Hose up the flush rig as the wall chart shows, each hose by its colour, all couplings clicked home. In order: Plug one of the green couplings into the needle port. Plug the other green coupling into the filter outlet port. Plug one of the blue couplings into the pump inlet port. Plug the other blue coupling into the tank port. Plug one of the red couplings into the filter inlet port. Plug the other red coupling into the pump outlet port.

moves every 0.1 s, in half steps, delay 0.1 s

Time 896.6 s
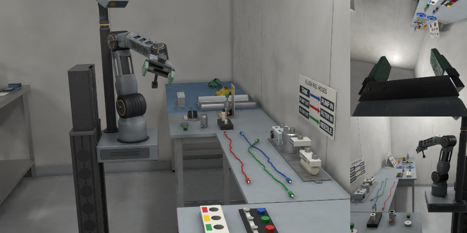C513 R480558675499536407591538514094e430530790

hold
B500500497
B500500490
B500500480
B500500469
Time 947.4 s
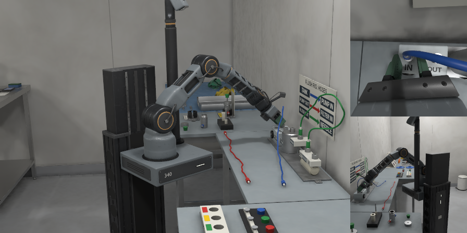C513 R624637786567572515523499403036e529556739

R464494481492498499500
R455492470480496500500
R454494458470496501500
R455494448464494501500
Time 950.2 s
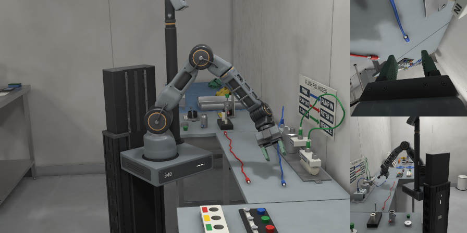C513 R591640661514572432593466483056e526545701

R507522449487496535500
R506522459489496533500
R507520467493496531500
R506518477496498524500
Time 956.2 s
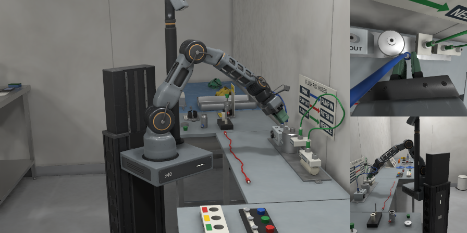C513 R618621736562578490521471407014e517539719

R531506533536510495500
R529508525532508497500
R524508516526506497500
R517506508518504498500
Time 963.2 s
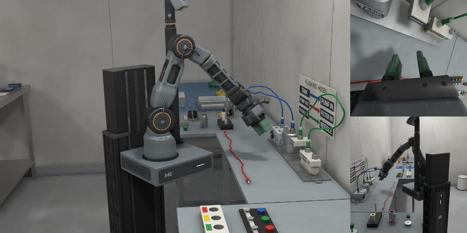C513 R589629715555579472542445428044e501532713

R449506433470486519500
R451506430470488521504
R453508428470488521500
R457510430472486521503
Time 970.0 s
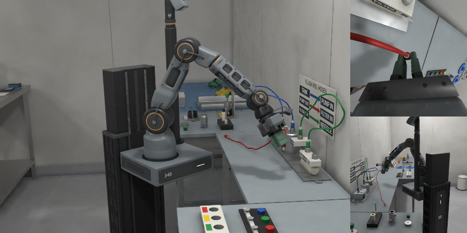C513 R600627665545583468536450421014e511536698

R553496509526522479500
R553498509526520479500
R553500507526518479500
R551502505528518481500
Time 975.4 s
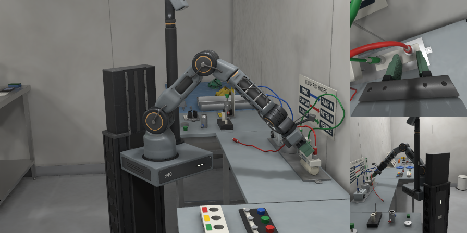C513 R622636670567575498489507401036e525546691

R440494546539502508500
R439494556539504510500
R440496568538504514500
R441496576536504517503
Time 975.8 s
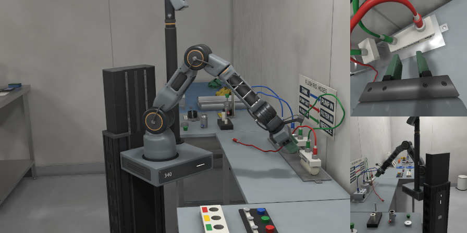C513 R610634682562577517485533407036e518540693

R440496584536504519500
R441496594534504521506
R444498602532504523500
R446500606531504525504
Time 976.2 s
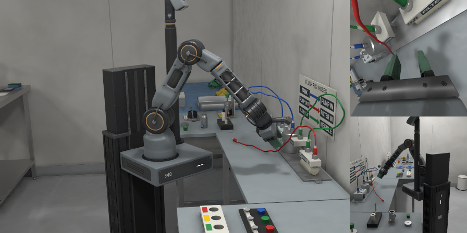C513 R598633701552578534476552418042e512536698

R446500608529504527500
R448500610527504528504
R453502611525504530500
R455504611525504530504
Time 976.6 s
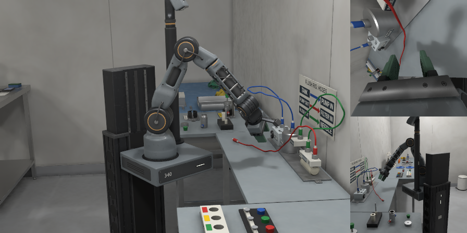C513 R587633724538579548462561430050e508534704

R457506611523504530500
R457506611519504532500
R459508613517504534500
R463510612518504536500
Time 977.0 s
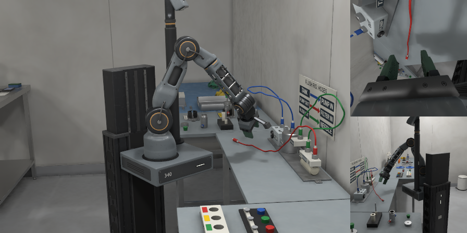C513 R579635748522578559446560441054e509534711

R466512608516504539500
R470512601512504539503
R471514595510504539500
R474516589508502539500
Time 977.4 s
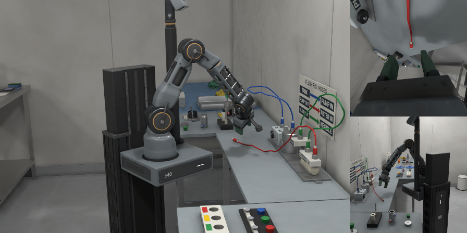C513 R572637769503576565429547448054e515538719

R480518580506502540500
R483520572504502540500
R486522562500502540500
R489522553498500538500
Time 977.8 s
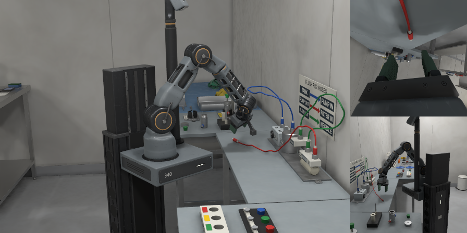C513 R568641785482572568417526450057e523545727

R492524541496500537500
R495522531493500533500
R498520520492500525500
R501516512496500517500
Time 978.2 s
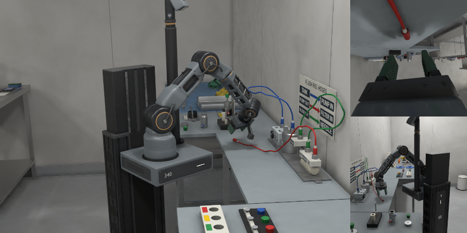C513 R567646792465568564414503450057e529553732

R501510506499500508500
hold
R500500500500500500500
hold
R500500500500500500477
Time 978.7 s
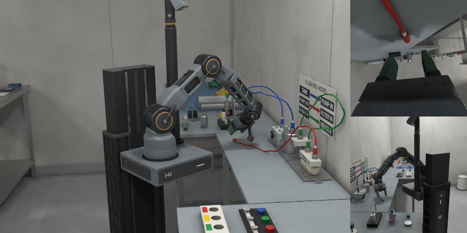C513 R568647793462567564414499450057e531555733

R498508500504498502500
R498518500508496503500
R500528498509496505500
R498532498509496505500
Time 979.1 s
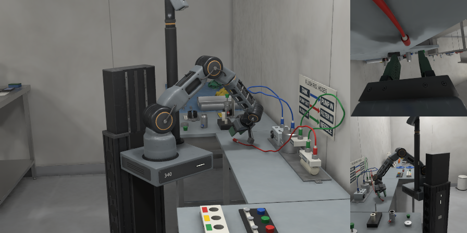C513 R567651793459563566415500448034e533559734

R498532500506496503500
R500530500504498502500
R500522500
R500516500
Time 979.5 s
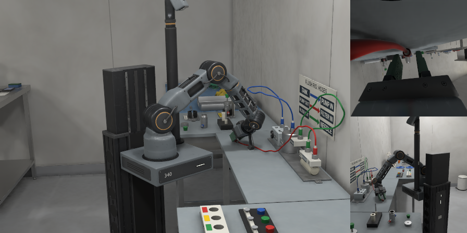C513 R567657793457560567416500446034e537564735

R500508500
hold
R500502500500500500466
hold
hold
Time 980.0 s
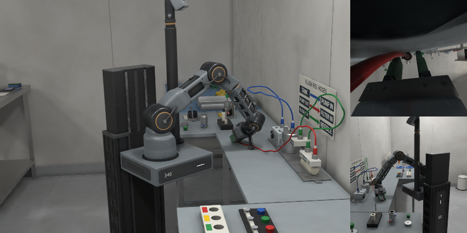C513 R567658793457560567416500446029e537564735

hold
hold
hold
hold
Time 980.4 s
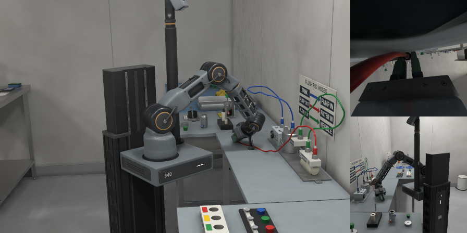C513 R567658793457560567416500446014e537564735

hold
R500486500501500494500
R500470500503500488500
R502460498504500478500
R506460495505500467500
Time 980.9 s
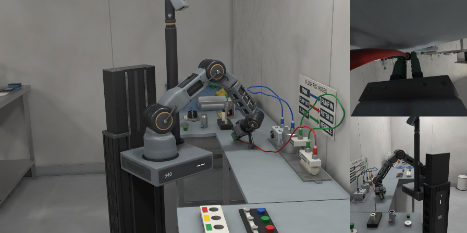C513 R567653793463563568416509446014e534559734

R509462493504498463500
R511462491502498462500
R515464490500496462500
R519464488498496462500
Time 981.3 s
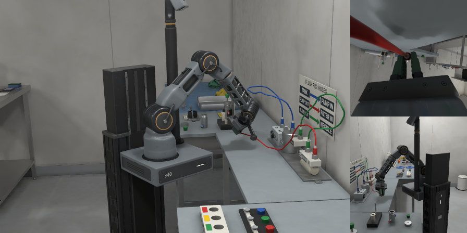C513 R570645791480570569423533445014e526549730

R523466486496494462500
R525466484494494462500
R529468483492494463500
R530470483490492463500
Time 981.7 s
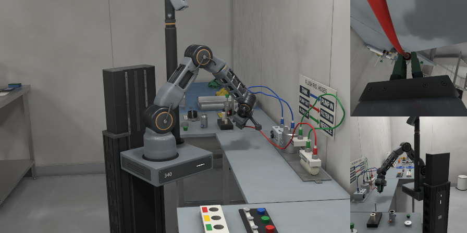C513 R575638787498575566437550440014e519543727

R534472481489492465500
R536474478489492465500
R540476478487490465500
R542476478485490465500
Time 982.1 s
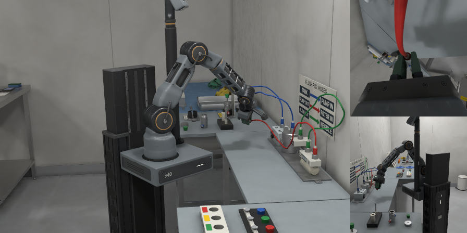C513 R583632783514579559456558432014e515540725

R546478475483490468500
R548482475483490468500
R550484477483488468500
R550486479481488468500
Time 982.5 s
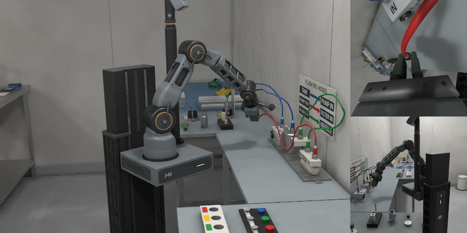C513 R593628778528581551476557422014e515539724

R550488479479488470500
R552492479479488470500
R552494481477490472500
R551498483477490472500
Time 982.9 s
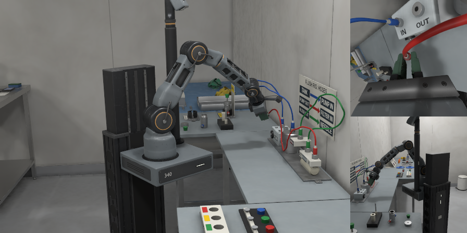C513 R604626773542581541495547412014e517541724

R549498485475490472500
R547502485473490474500
R543502490474492476500
R539504492476492478500
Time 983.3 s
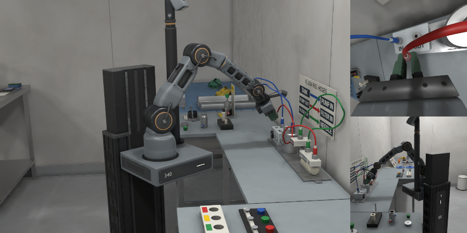C513 R614627771554579529509529405014e520543726

R536504495478492482500
R530506495478494484500
R528506497479496486500
R526506499479496488500
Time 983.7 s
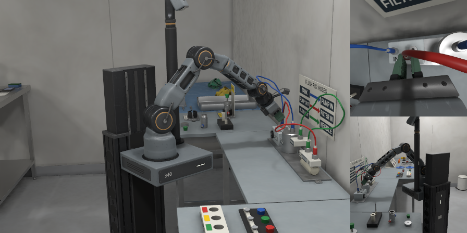C513 R621628770562576519516512402014e524547729

R522506498481496490500
R514506499485496493500
R508502499492498497500
hold
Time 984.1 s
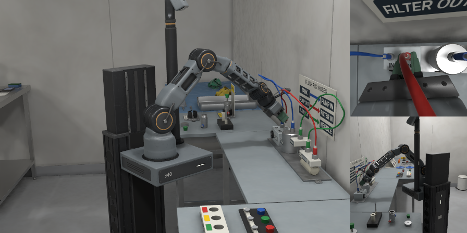C513 R625629770566574513519500402014e526549731

hold
hold
hold
hold
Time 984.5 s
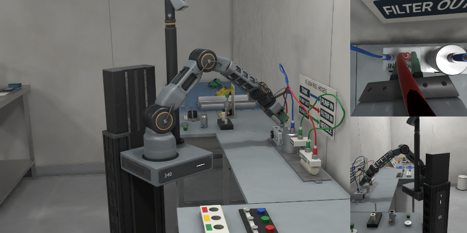C513 R625629770566574513519500402014e526549731

hold
hold
hold
hold
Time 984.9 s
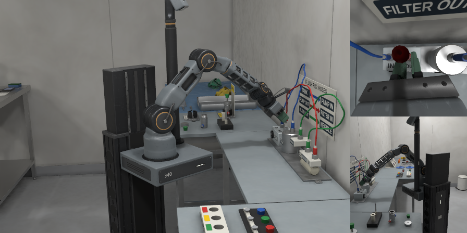C513 R625629770566574513519500402014e526549731

hold
hold
hold
hold
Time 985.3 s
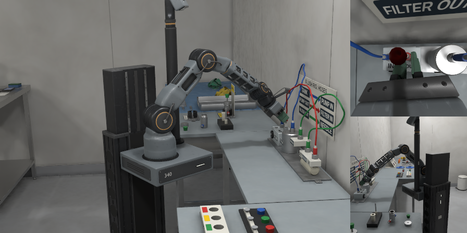C513 R625629770566574513519500402014e526549731

hold
hold
hold
hold
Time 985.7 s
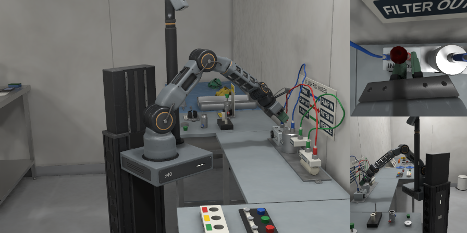C513 R625629770566574513519500402014e526549731

R500510498500500498500
R498520498502498496500
R498524500
R500518500
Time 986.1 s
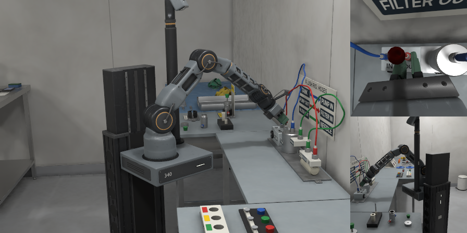C513 R624632769567573514520500402014e527550731

R500514500
R500512500
R498514500
R498518500
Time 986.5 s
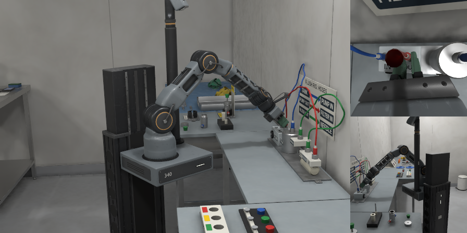C513 R625635769567573514519500402014e527551731

R498528500498500504500
R498538500499500506500
R498546500497500508500
R498556500497500510500
